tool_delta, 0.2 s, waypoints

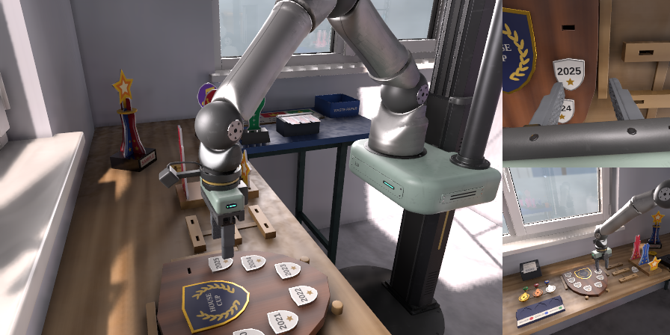R -57 391 552, -2 100 1, -37 -2 93, 54. Camera 444, 0 40 92, 100 1 0

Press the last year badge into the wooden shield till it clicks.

R483537491495502485500
